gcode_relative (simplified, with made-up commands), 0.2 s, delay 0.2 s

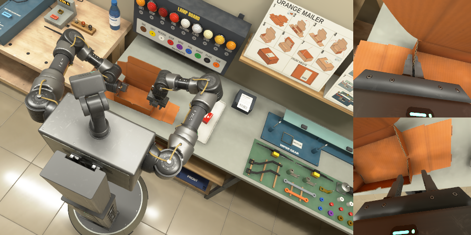R 474 -65 95, 11 7 -99, 2 -100 -7, 48. L 547 182 32, 63 3 -78, 4 -100 0, 2. Base. Camera -244 -242 1369, 48 3 -88, 38 -91 18

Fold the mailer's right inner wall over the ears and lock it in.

T1 G91 G1 X24.6 Y-39.4 Z9.0 A8.9 B-6.7 C-2.1 S48.0
T2 G91 G1 X0.4 Y1.3 Z-0.1 A-4.4 B-0.4 C0.4 S0.3
